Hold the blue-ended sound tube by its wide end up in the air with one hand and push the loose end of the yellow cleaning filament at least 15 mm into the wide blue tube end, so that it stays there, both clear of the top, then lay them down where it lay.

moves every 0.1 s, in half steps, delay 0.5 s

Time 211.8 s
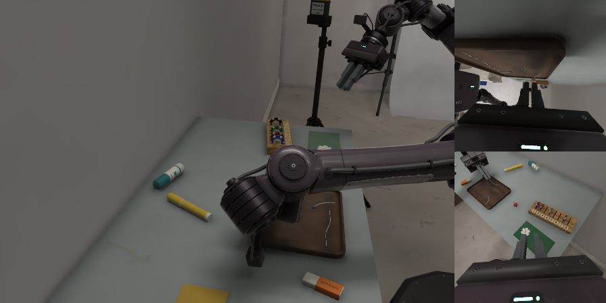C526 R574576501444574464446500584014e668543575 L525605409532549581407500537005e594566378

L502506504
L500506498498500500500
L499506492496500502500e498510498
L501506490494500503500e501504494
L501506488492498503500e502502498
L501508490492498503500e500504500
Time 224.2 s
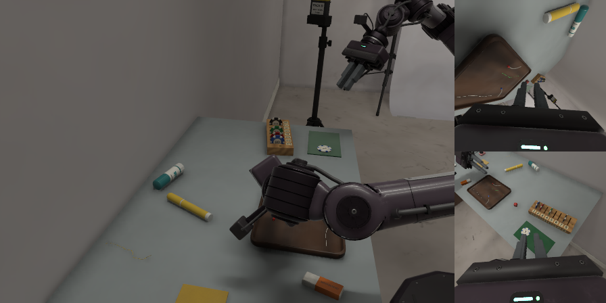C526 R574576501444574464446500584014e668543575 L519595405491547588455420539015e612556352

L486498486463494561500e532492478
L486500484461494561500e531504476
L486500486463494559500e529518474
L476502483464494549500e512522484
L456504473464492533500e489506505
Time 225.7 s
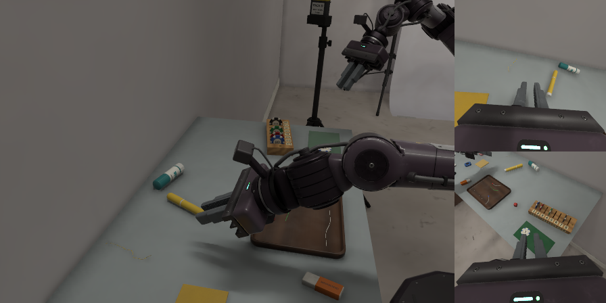C526 R574576501444574464446500584014e668542575 L483598382421554530528488595015e614558349

L484512502
L496502502
hold
hold
hold
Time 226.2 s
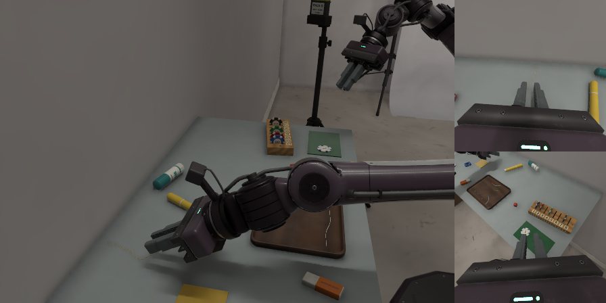C526 R574576501444574464446500584014e668543575 L465609377417552521524500597015e600565365

L500504502500500502497
L497510504500500502496
L497512504
L500512502
L502510502
L504508502500500502497
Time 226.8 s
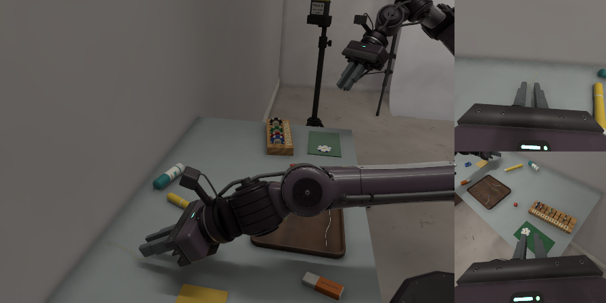C526 R574576501444574464446500584014e668543575 L464609377417552521524500597015e599567366

L504506502
L504502502500500500504
hold
L504498502
hold
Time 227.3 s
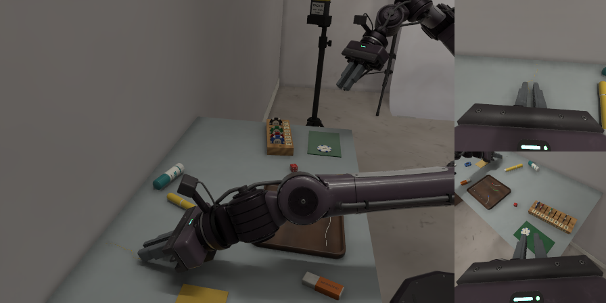C526 R574576501444574464446500584014e668543575 L463613378416551521524500597006e598569367

hold
hold
hold
L502498500
hold
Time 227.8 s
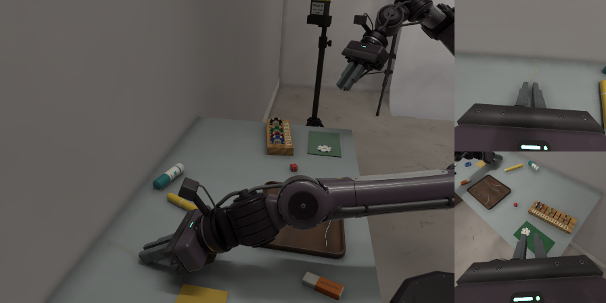C526 R574576501444574464446500584014e668543575 L463614378416551521524500597009e598569367

hold
hold
hold
L502496502500500500497
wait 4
L504498500500500500497
hold
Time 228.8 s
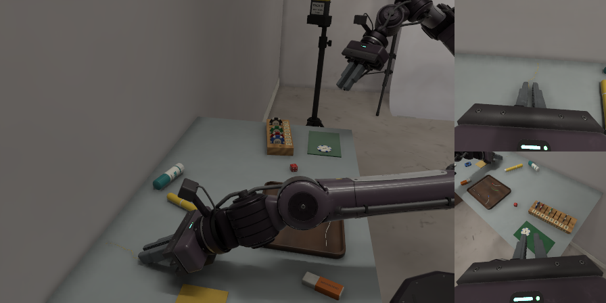C526 R574576501444574464446500584014e668543575 L463614377416551521524500597009e598570368

hold
L504496502
hold
hold
hold
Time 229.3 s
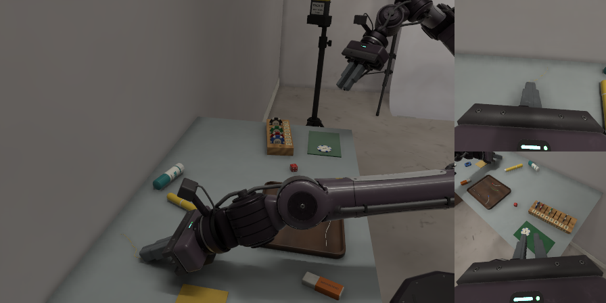C526 R574576501444574464446500584014e668543575 L463614377416551521524499597000e598570367

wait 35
L504498502498500500510
L504498502498500500509
hold
hold
hold
hold
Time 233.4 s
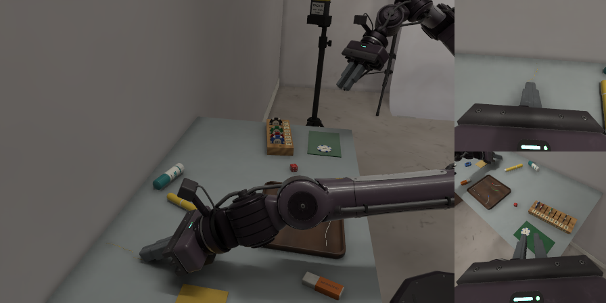C526 R574576501444574464446500584014e668543575 L463614377416551521524500597000e598569367

hold
hold
L502496502500500502497
hold
hold
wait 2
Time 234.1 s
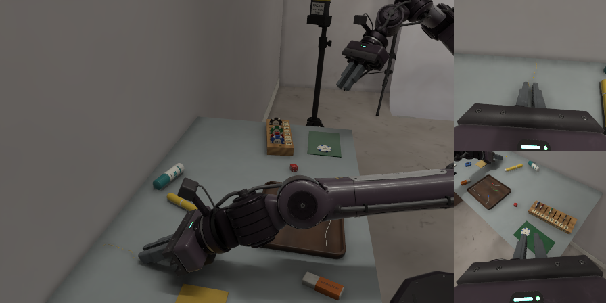C526 R574576501444574464446500584014e668543575 L463614377416551520524500597008e598569367

hold
L504498500
hold
hold
hold
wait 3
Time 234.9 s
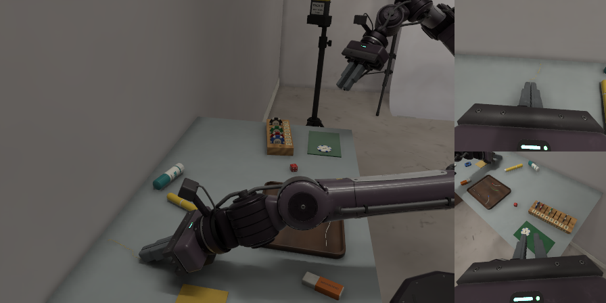C526 R574576501444574464446500584014e668543575 L463614377416550521524500597001e598570367

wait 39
R497500490503494506503 L504486502
R489502479506486513500 L506472501
R483504472508480517500 L513448505
R480504466509476521500 L521430510
R477502462509474523503 L539430520502502498500
R477504462509474523500 L552444534503506496500
R477504462509474523500 L562460543503508496500
R477504462509474523500 L566472548503510496500
R477502462509474523500 L566478548505512493500
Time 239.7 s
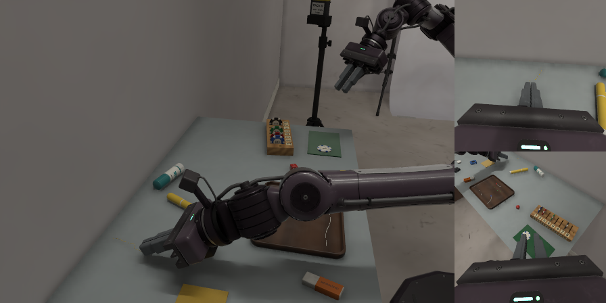C526 R571577496441571461437490577017e666543574 L464606378416550520524500597001e601564364

R478502464509474523500e479500490 L566478550507514493500
R480504464509474523500 L566478550507514493500
R479504462509476523500 L568478550505514493500
R477504462509476523500 L568478550505514493500e522490483
R478504464509474523500 L566478550505512493500
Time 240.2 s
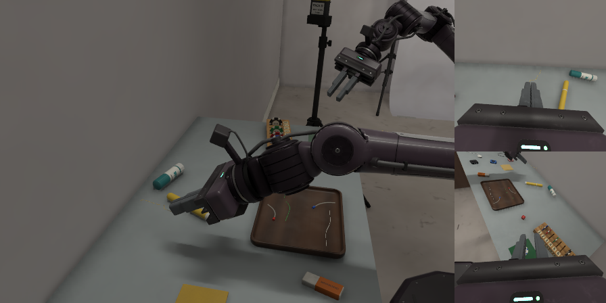C526 R564578485438561451424469557017e659544572 L479594388419552527530496595001e611557352

R478504464509474523500 L567482552505512493500
R477504462509474523500 L567484554505514493500
R477504462509474523500 L567488552505514493500
R480504464509474523500 L567492554505512493500
R480504464509474521500 L565494555505512493500
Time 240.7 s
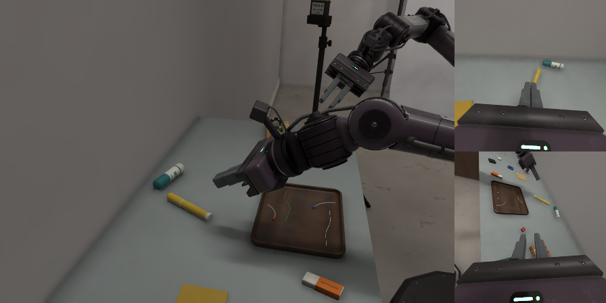C526 R557580474439553441422447534017e653545569 L498588402427555540541489590001e620555345

R478502464509474521500 L565492557505514493500
R477504462509474523500 L567494556505514493500
R478504464509476523500 L565494557505512493500e506496497
R480502468507478521500 L565494555505512493500e506496497
R485500474506480517500 L565494555505512495500e504500498
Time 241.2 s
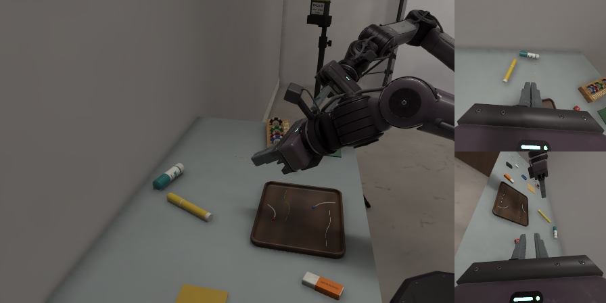C526 R550581464444546431430429509017e644546564 L516586416435557551551482584001e625557341

R490502481505486511500 L558496549505510495500e502498500
R494500487503492508500 L549496542504508498500
R497498494501496506500 L536496530
R502498500 L522496519
R502498502500500500500 L511496511
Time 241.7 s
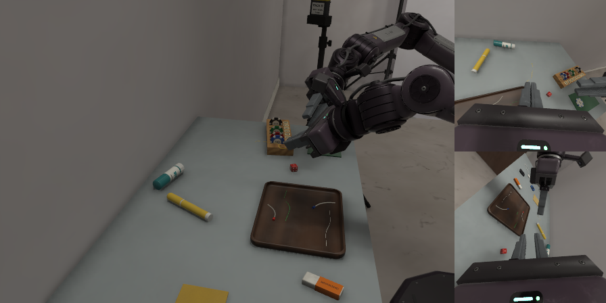C526 R544583453453541422447416488017e635547556 L533584431445557561559475577001e627557339

L506498503
hold
hold
hold
hold
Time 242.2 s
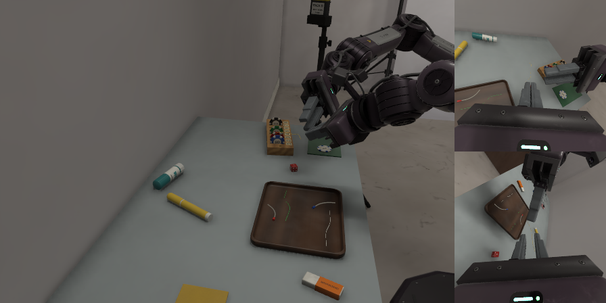C526 R542583451455540420452414483017e634548554 L543584440449557565562472573001e628557339

hold
R502498504 L500498502
R503498506
L500498502
hold
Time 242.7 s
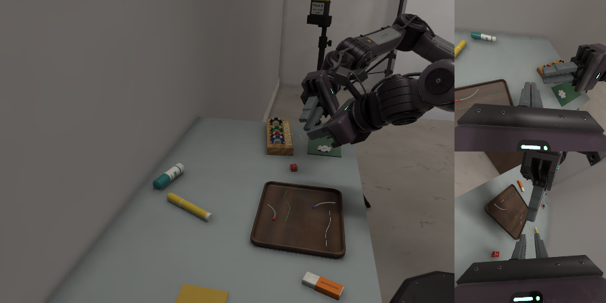C526 R542583451455541420452414483017e634548554 L543584440449557565562472573001e628557339

hold
hold
hold
hold
hold
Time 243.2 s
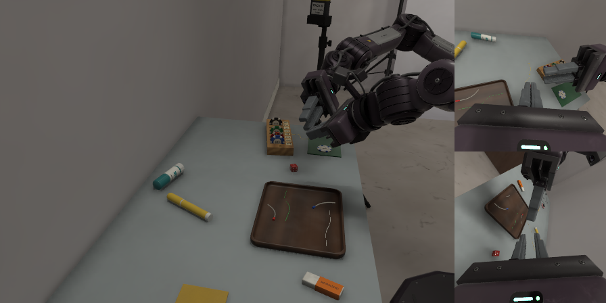C526 R542583451455541420452414483017e634548555 L543584440449557565562472573001e628557339

R498500498501492494497
R493502495502482486496
R487502493504478483500
R487502492504476481500 L502500502
R489502491504476481500
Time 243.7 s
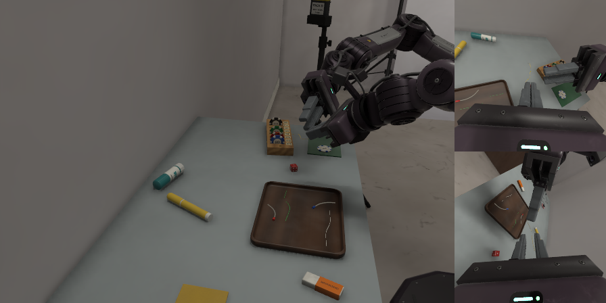C526 R542583451456541420452414482017e634548554 L543584440449557565562472573001e628557339

R491504491504476481500
R495506489502482486500
R498506486501490492500
R503506488502496498500
R503506488
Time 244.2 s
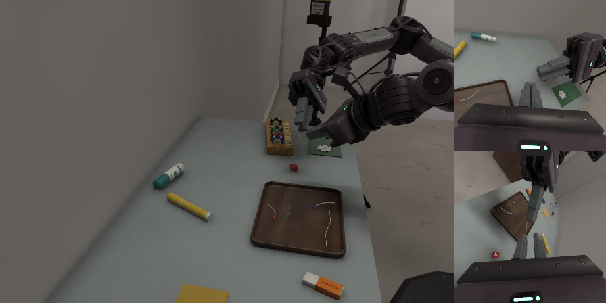C526 R538584449480549415444423469013e626549544 L543584440449557565562472573001e627557339

R502508486
R500508486
R501506488
R501506490
R501504492
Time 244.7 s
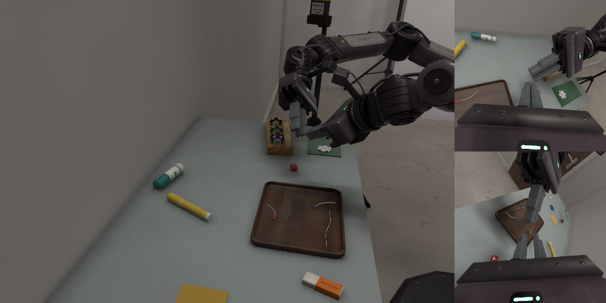C526 R537586445492552415442428462013e622551535 L543584440449557565562472573001e628557339

R501502494
hold
R504500502
hold
hold
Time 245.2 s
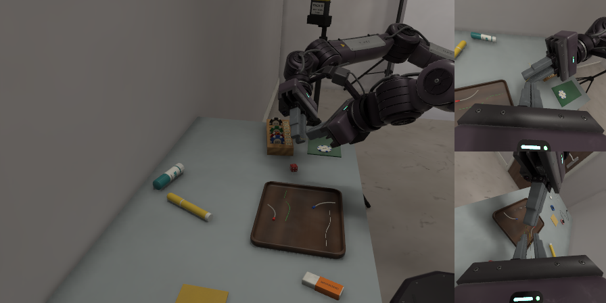C526 R537588441491552415441428462013e620552533 L543584440449557565562472573001e628557339

hold
R502498502500500500497
R502500502
hold
R502500502500500500497
hold
R502498502500500500505
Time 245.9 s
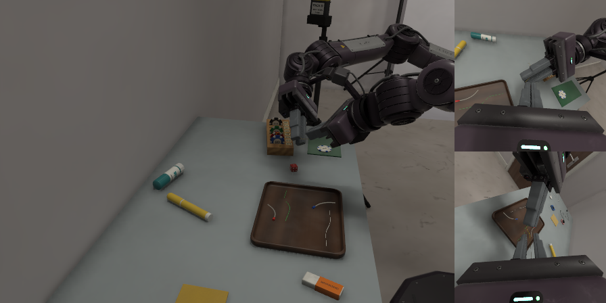C526 R537589441491552415441428462013e620552533 L543584440449557565562472573001e627557339

hold
hold
R504498502
hold
hold
hold
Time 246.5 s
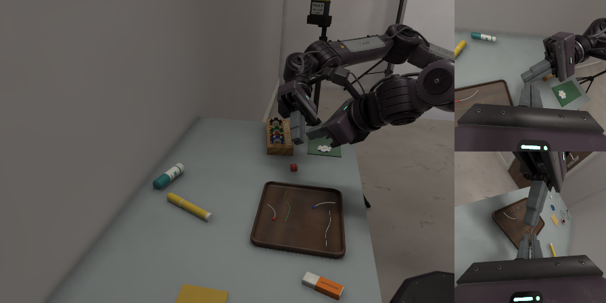C526 R537589441492552415441428462004e620552533 L543584440449557565562472573001e628557339

R502498502500500500497
hold
hold
hold
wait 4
R504500503501508492500
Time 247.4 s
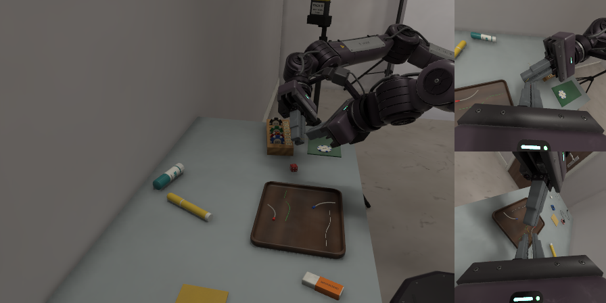C526 R537589441492552415441428462004e620552533 L543584440449557565562472573001e628557339

R505502505504516483500
R507502507507522477500
R507504509509526473500
R507504509509528471500
R509502509509526471500
R511504509509526473500
R511502507509528473500
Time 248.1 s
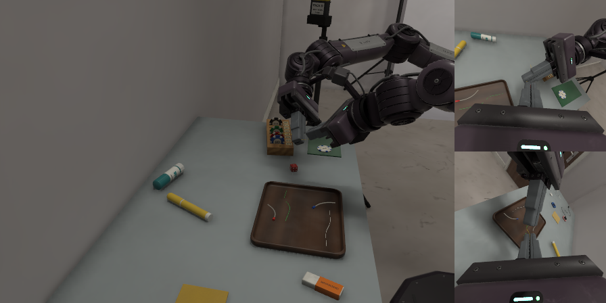C526 R537589442489555417432435466001e621551533 L543584440449557565562472573001e628557339

R511502507509528471500
R511502507509526471500
R511500507509524473500
R511500507509522477500
R511500505508518481500
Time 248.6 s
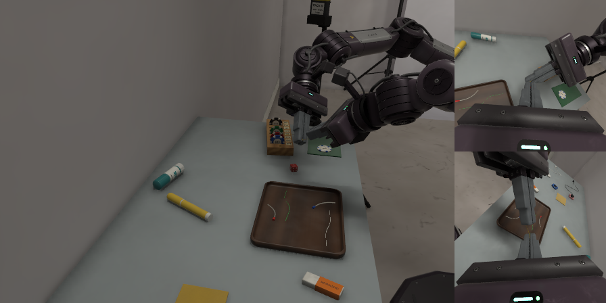C526 R539591444485565425410459482001e622547532 L543584440449557565562472573001e627557339

R508500503504514485500
R504500503501508492500
hold
hold
hold
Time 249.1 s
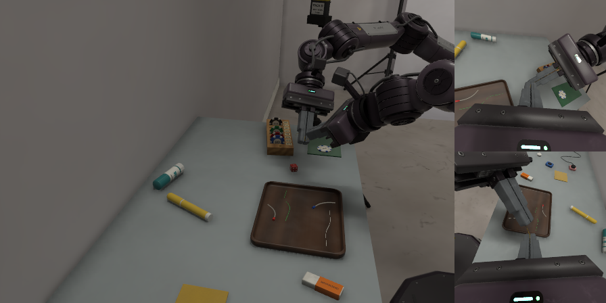C526 R541592445487574434401484502001e623543528 L543584440449557565562472573001e627557339

L502498500500500500523
hold
hold
hold
hold
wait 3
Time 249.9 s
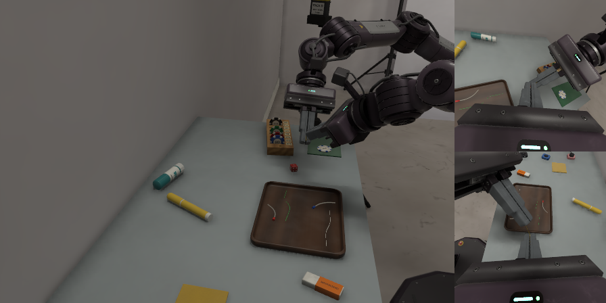C526 R542592445487576436401489507001e623543527 L543584440449557565562472573001e627557339

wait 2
L509490495
L515484488
L516482484
L516484484
R502498502
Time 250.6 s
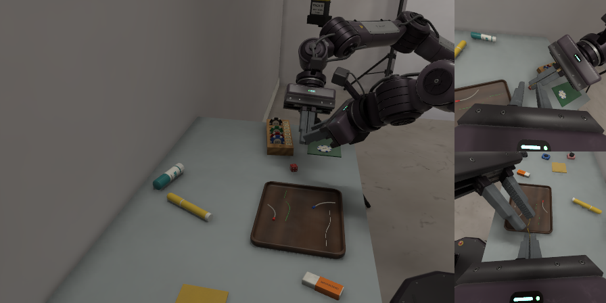C526 R542592445487576436401489507001e623543527 L543584440449557565562472573024e627557339

L504496500
hold
hold
hold
R504494502 L502494502
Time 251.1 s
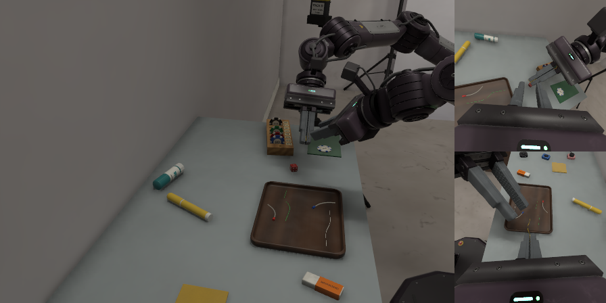C526 R542592445487576436401489507001e623543527 L546580436449557565562472573024e631558337

R504484502e499486492 L502484502e496482502
R502470502e497470492 L504470502e498466502
R504458502e497462492 L504458502e496458502
R504450502e499460490 L502448500e495456505
R502454502e499462490 L502452502e495458505
R502460502e497464492 L502458502e496460502
R502460502e495464493 L502462502e496460502
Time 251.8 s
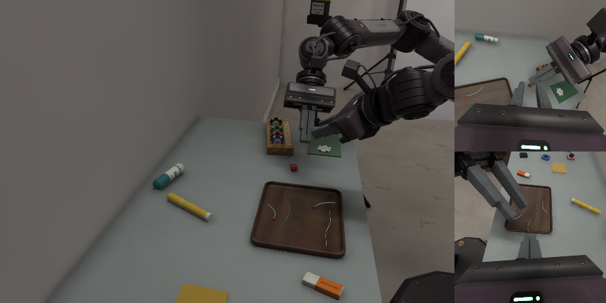C526 R541589445487576436401489507001e623539527 L546578436449557565562472573024e631555337

R502456502e497462492 L502458502e496458502
R504460502e497464492 L504458502e496460502
R504462502e495466495 L504462502e496462502
R502460502e495464495 L502462502e496460502
R502460502500500500500e497462492 L502458502e496458502
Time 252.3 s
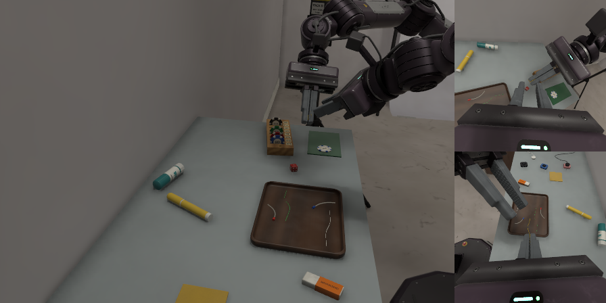C526 R542576445487576436401489507001e623528526 L546565436449557565562472573024e631543337

R504464502e495464495 L502462502e496460502
R504472502e494470497 L502472502e498464500
hold
hold
hold
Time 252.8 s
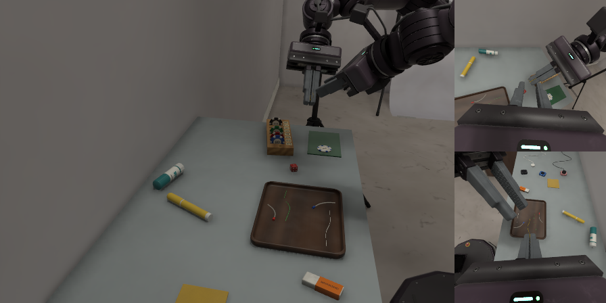C526 R541566445487576436401489507001e623517526 L546555436449557565562472573024e631533337

R502496502
L504496502
L504496500500500500497
L506498485
L509500471500498498500
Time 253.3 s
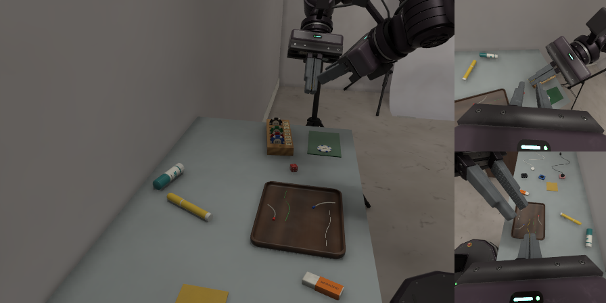C526 R542562445488576436401490507001e623513527 L546551436449557565562472573024e631528337

R505502507 L511514460497492488500
R506504517 L511528456495482478500
R505508528500502496500 L506542465494472468500
R508510531501506492500 L503554477493466459500
R514512533500512480500 L500558484493464457500
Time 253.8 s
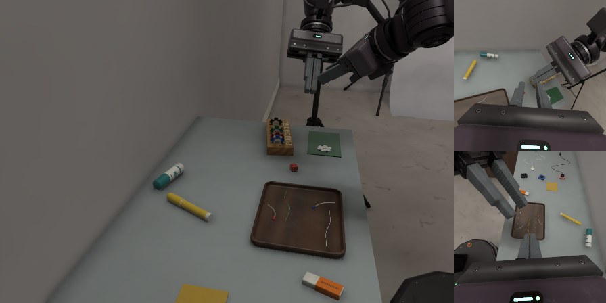C526 R541562445487576436401490507001e623513527 L546551434449557564561472574024e633530335

R520510532500518468500 L498558486493464457500
R521510528500520464500 L498558486493464457500e459462541
R521508526500522464500 L500558486493464457500e459464543
R521510526500522464500 L498556486493464457500
R519512524500522464500 L499558488491464457500
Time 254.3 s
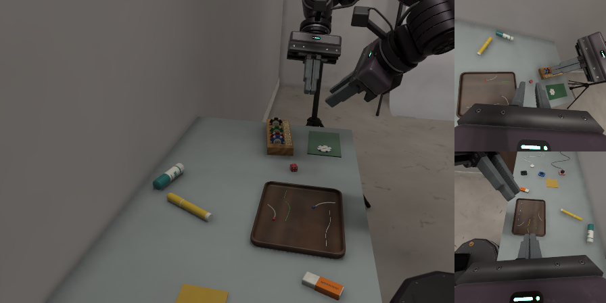C526 R543564452491577437401498512001e623514531 L547563424456575548528461587021e629527338

R519516520500520464500 L497558488491464457500
R518516514500520464500 L497558488493464459500
R517518508500520464500 L497558488493466459500
R519520506499522462500 L499560488493466457500e450500568
R516520502499522462500 L499560492493464457500e451500576
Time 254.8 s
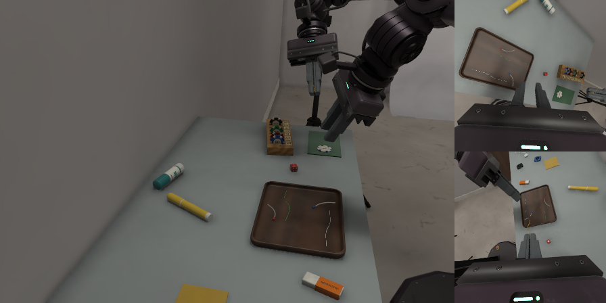C526 R548567458503577437409528530001e622516530 L546578420476591532485463592021e618520349

R514518498500520464500 L498558496493464461500e449514579
R514516496500518466500 L500554500495476472500
R511516495500518470500 L504546502498488484500
R509512495501514476500 L506532501499494494500
R508508497500510482500 L506520501
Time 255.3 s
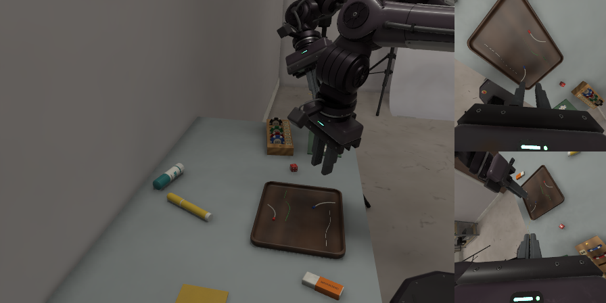C526 R551573461517573434433558547001e619520527 L545596416507597523443485581021e605519366

R508504499501506490500
hold
L502498502
hold
hold
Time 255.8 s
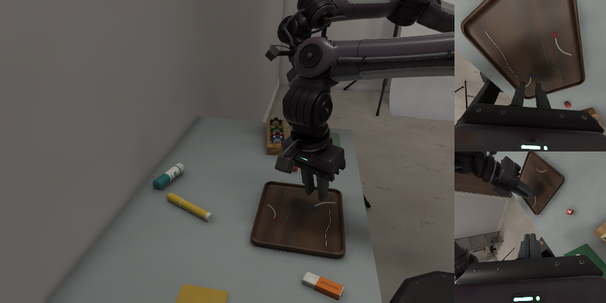C526 R553577459527567431460573555001e617525522 L545608416522595522429500570021e599525373

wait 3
R506500501
hold
R506500501
hold
hold
L502504502500498500497
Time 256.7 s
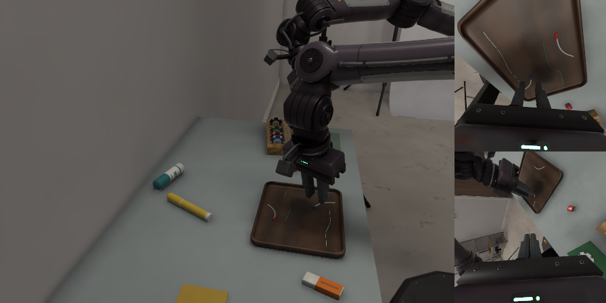C526 R553578459528567431463574556001e617525521 L545609416522595522429500570021e599525373

L500510502500496500496
L500514502500494500500
L502514504500496500497
L504510503500498500500
L504508502
L504506500
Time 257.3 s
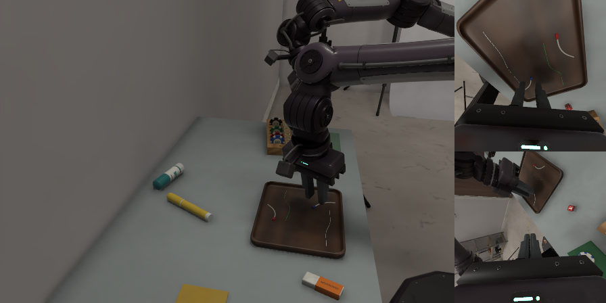C526 R554578459528567431463574556001e617525522 L544610416521595522428500569017e599526373

L502506500
L502502502
hold
hold
hold
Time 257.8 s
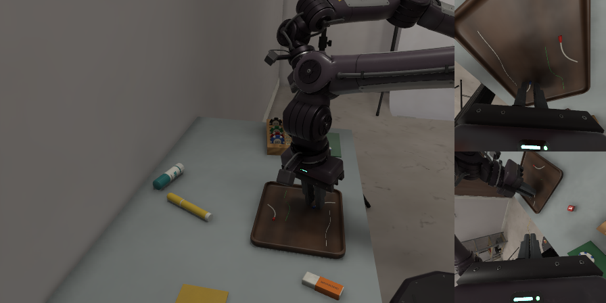C526 R554578459528567431463574556001e617525522 L544614416521595523426500568014e598528372

L504498502500500500497
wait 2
L502498500
hold
L502498502500500500497
hold
L504498502498500502497
hold
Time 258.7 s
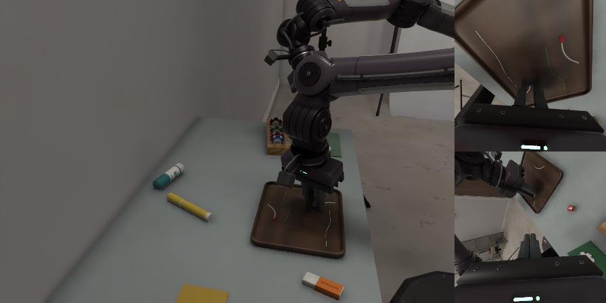C526 R554578459528567431463574556001e617525522 L544614417521595523426500568011e598528372

L504498502500500500500
hold
hold
L502490500500500500507
L502482500500498500500
